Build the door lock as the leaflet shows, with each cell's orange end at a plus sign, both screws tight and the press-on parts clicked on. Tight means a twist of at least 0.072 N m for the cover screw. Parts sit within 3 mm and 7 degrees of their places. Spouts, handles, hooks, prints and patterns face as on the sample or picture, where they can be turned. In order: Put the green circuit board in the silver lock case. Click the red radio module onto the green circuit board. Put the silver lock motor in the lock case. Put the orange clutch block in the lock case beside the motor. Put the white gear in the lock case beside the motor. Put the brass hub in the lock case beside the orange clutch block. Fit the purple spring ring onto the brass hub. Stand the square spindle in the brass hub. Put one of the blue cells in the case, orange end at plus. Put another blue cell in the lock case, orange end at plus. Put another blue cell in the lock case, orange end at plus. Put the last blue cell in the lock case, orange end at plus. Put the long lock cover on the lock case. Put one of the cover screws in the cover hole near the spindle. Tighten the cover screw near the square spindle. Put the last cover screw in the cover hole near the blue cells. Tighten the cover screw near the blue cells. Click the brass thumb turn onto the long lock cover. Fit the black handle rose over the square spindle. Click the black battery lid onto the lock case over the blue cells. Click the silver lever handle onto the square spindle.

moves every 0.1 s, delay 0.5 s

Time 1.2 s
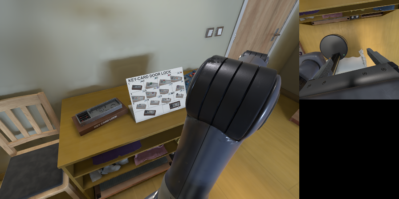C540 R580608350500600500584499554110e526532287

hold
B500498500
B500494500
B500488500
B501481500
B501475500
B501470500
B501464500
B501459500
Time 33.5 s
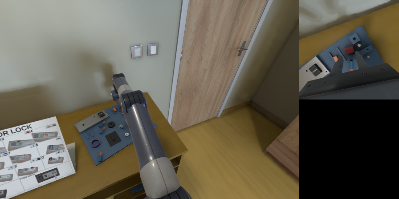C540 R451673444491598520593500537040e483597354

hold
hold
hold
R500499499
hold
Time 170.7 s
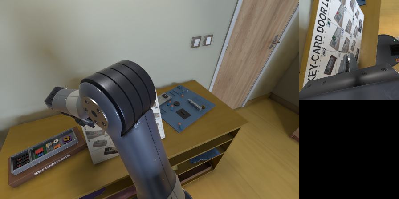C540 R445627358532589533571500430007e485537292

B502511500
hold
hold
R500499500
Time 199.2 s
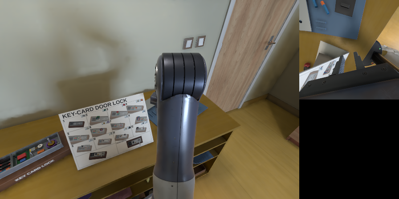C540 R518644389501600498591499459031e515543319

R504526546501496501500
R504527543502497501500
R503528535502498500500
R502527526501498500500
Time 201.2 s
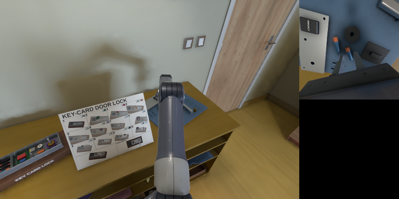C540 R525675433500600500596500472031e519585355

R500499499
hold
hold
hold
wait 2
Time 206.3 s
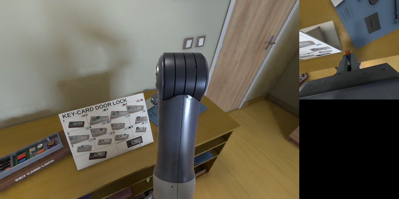C540 R512638383499600502585500552013e513538308

R450499478501480500500
R450500478501481501500
R451500478501483501500
R451500479500484500500
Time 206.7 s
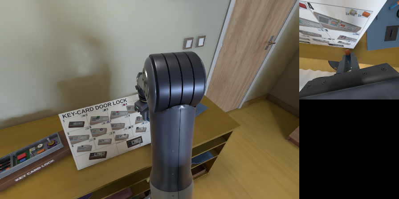C540 R490637372498600502562499579013e507535300

R457499481500487500500
R464499484500490501500
R480500491500495501500
R494500498
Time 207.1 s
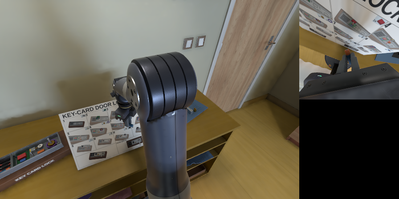C540 R467637363498600504536497593013e501534296

R500499500
hold
hold
hold
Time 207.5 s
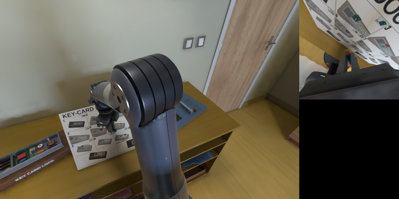C540 R452637356498600504522497598013e497535296

R501500501
R502500501
hold
R501500500
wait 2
B501503500
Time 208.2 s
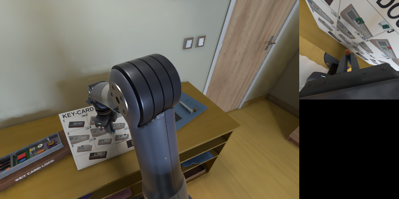C540 R452637357497600503522497597013e496535296

B502512500
B504524500
B506537500
B508547500
B510554500
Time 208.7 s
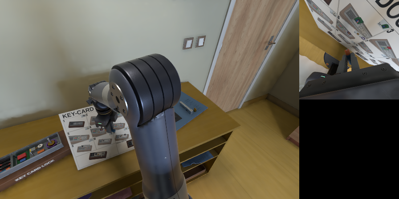C540 R452637357497600503522497597013e496535296

B511559500
B511561500
B511561500
B510558501
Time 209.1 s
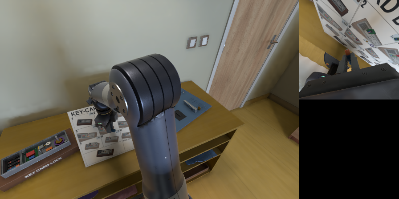C540 R452637357497600503522497597013e496535296

B509553501
R501499500 B508543500
B506533500
B504521500
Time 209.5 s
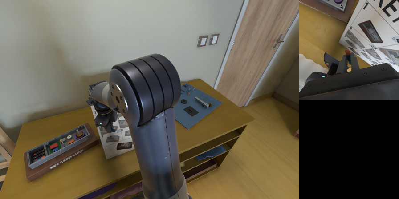C540 R452637357497600503522497597013e497535296

B502510500
hold
hold
hold
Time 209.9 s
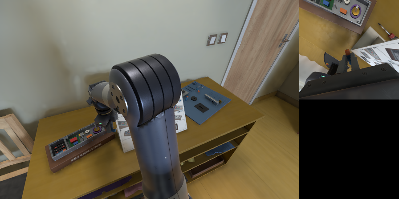C540 R453637357498600504522497597013e497535296

hold
hold
hold
R493501500500498500500
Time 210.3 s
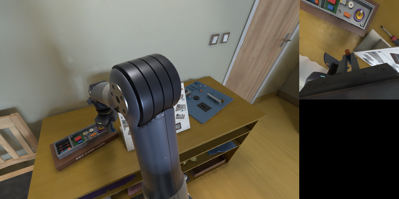C540 R452637357497600503522497597013e496535296

R484504500500496500500
R474507500500493500500
R465509501501490500500
R458510501501486500500
R454511501501484500500
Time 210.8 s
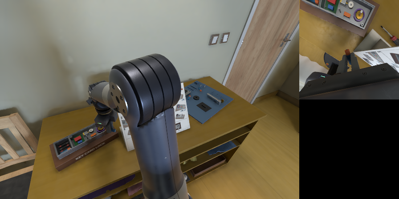C540 R452637357497600503522497598013e496535296

R453512501501482500500
R453512502501480501500
R453511502501480501500
R452511501501480500500
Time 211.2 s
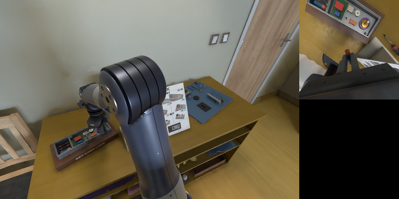C540 R439641357498600504509496600013e487539301

R453512501502481500500
R453513501502481500500
R454514501501483500500
R458516501501485500500
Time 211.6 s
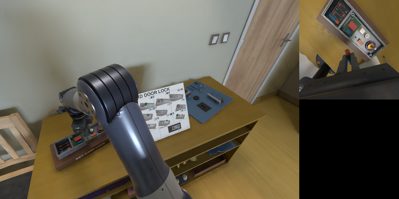C540 R420645358497600504485495599013e477545306

R465519501501488501500
R475520500501491501500
R488518500
R498513500
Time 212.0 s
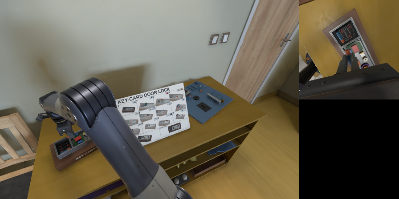C540 R397652359497600505453494588013e459560311

R502507500
R502501500500499500500
hold
R501498500500500500500
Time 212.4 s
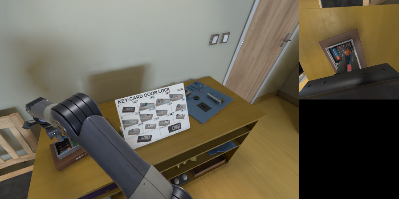C540 R383661359496600506439493579013e450571313

hold
hold
hold
hold
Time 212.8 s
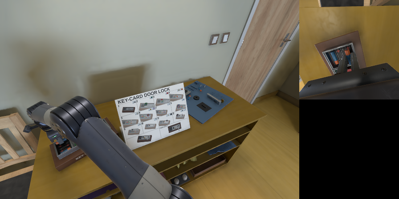C540 R382664360496600506439493579013e450571313

R502499499
hold
R502498500
hold
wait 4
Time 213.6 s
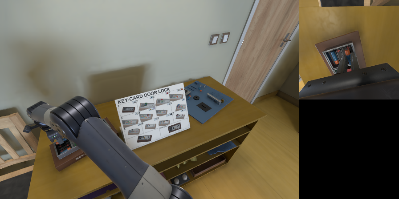C540 R383664360496600506439493579013e450571313

hold
R501501499
R501503498
R501504499
R501505500
R501505500
R502505499
R502506499
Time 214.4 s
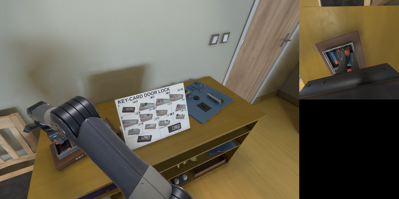C540 R383664360496600506439493579013e450571313

R502508499
R502511499
R502513499
R501508500
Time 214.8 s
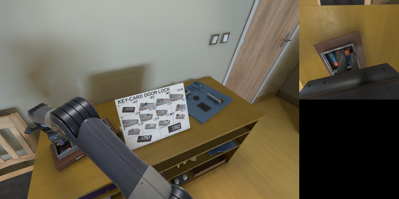C540 R382666360495600506439492579013e449572314

hold
hold
R502500500500500500510
R502500500500500500504
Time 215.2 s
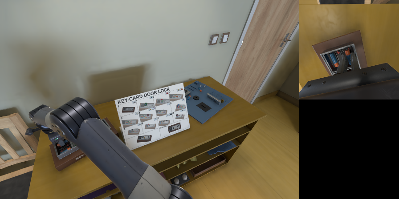C540 R383670359496600506439493579014e449574314

R501500500
hold
hold
hold
hold
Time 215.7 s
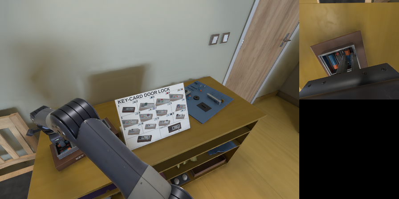C540 R383670359496600505439493579019e449574314

R501495501
R501489500
R505482496499500499500
R509478492497500498500
R510487490496500497500
R509494490
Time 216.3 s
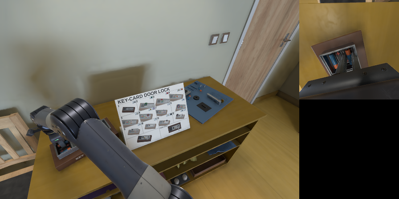C540 R383670359496600505439494579017e449574314

R507498493499500499500
hold
hold
hold
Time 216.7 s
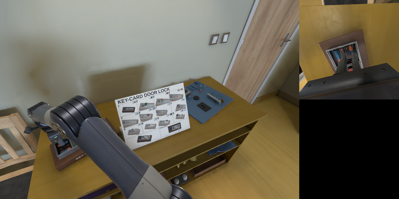C540 R385663357498600502439497579017e450571313

R501499499500500500528
hold
R501499500
hold
hold
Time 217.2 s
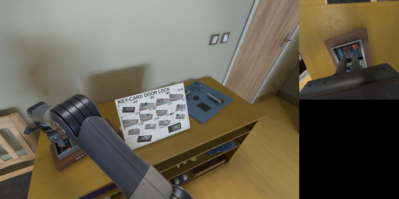C540 R387663355500600500439500579017e451569312

hold
hold
hold
R501504500
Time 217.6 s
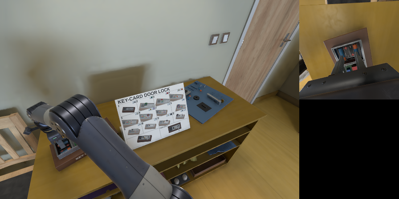C540 R387663355500600500439500579039e451569312

R501509499
R501511499
R501511499
R502511500
R502510500
R502513499
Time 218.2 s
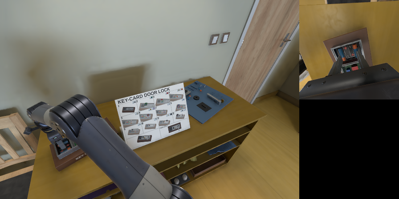C540 R386664355500600500439500579045e451569312

R502517499
hold
hold
R502514499
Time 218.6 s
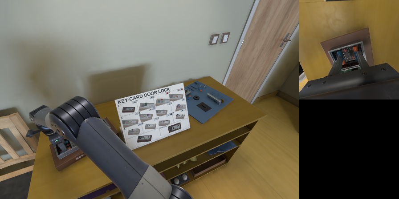C540 R386668355499600501439499579046e450571313

R502511499
R502507499
R502504499
R502500499
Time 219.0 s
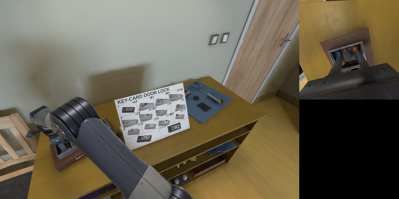C540 R385669355500600500439500579046e449572314

R502497499
R502494499
R501492500
R501494500
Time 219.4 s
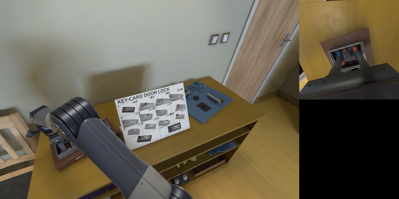C540 R386668355500600500439500579046e449572313

hold
hold
hold
R502499499500500500491
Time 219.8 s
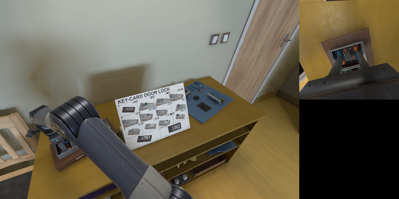C540 R386667355500600500439500579045e450571313

hold
R501499500
R501499500500500500491
hold
R501499500500500500491
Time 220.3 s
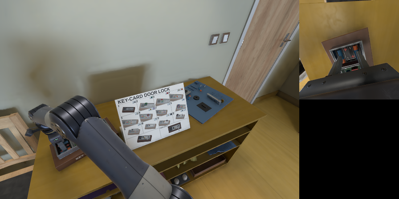C540 R386666355500600500439500579045e450570313

hold
R501499500500500500492
hold
R502499499500500501496
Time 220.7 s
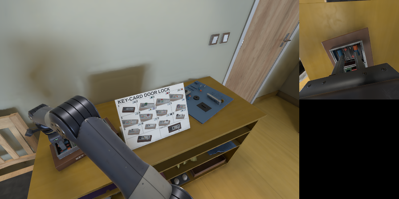C540 R386666355500600500439500579027e450570313

hold
R501499500500500500497
hold
hold
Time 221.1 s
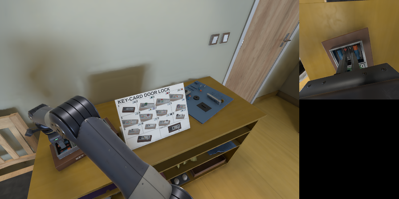C540 R386666355500600500439500579011e450571313

hold
R499499502
R497499505
R497499506
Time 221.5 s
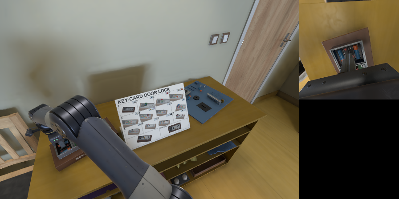C540 R386666355500600500439500579000e450571313

R497499506
R496499506
R496499506
R496498506
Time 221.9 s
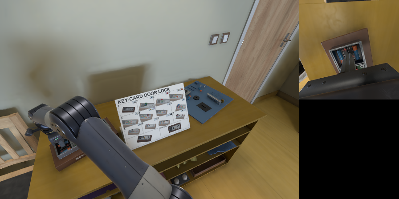C540 R385666356500600500439500579000e450572313

R497499506
hold
R501499501
hold
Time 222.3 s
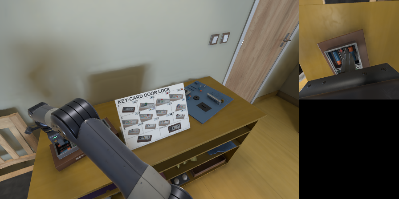C540 R384666358500600500439500579000e449574315

hold
R501502500
R501506499
R501507499
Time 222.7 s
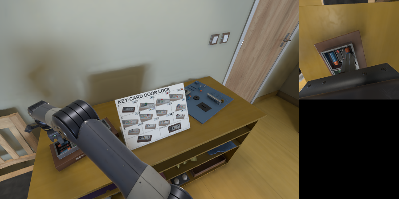C540 R382666360500600500439500579000e448577316

R501507499
R501508500
R502511500
R502513500
R502515500
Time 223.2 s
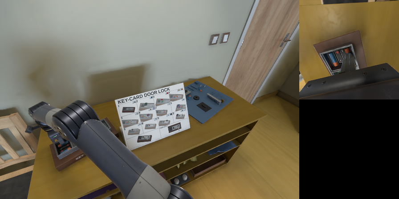C540 R382668360500600500439500579000e447578316

R502516499
hold
hold
R502509499
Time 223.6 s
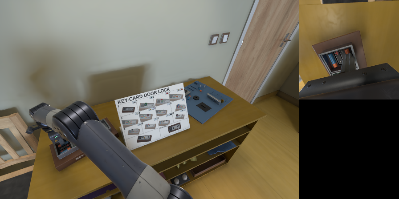C540 R382669361500600500439499579000e447578317

R502503499
R504496497
R506490494
R509490489
R513495485
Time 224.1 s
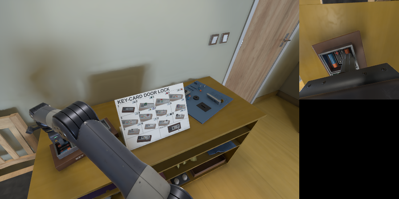C540 R381669361499600501439499579000e446578317

R515498483
R514498484
R512499486
R510499489
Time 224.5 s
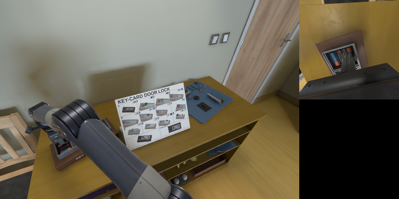C540 R384666358500600500439500579000e449574314

R506499493
R503499498
hold
hold
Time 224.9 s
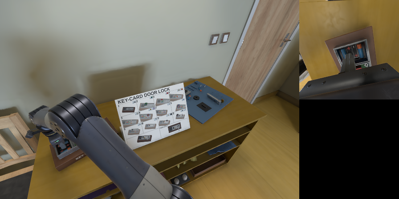C540 R389666351500600500439500579000e452567311

R501503500
R501506500
R501507500
R501507500
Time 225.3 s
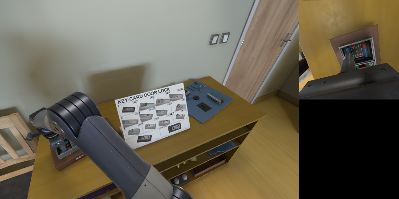C540 R391666349500600500439500579000e453565310

R501508499
R501511499
R501515499
R501517499
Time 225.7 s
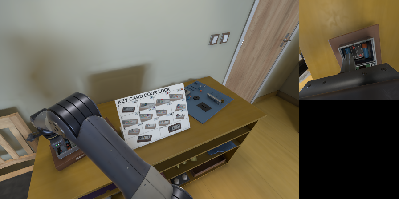C540 R391668349500600500439500579000e452566310

R502518499
hold
hold
R501516499
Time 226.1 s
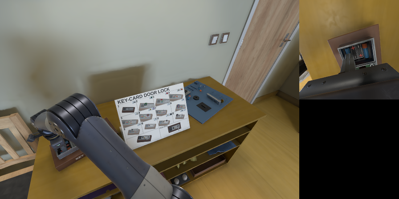C540 R390669350500600501439499579000e451567311

R501515499
R501513499
R501511499
R501509499
R501508499
R501506499
R501504499
hold
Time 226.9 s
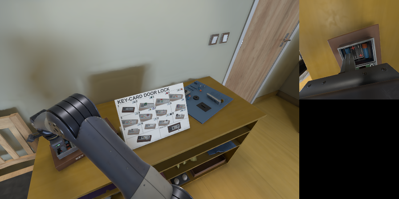C540 R390668350500600501439499579000e451567310

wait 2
R500504498
R499504497
R498505496
R498505496
R498505496
R498505496
R498505496
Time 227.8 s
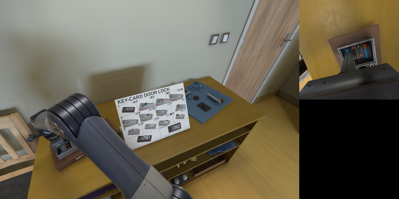C540 R390668349500600501439500579000e452566310

R498505496
R498505496
R498505496
R498505496
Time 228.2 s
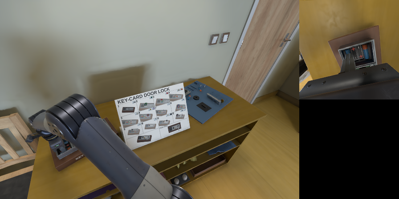C540 R389668349500600501439500579000e451567310

R498505497
hold
hold
R500501499
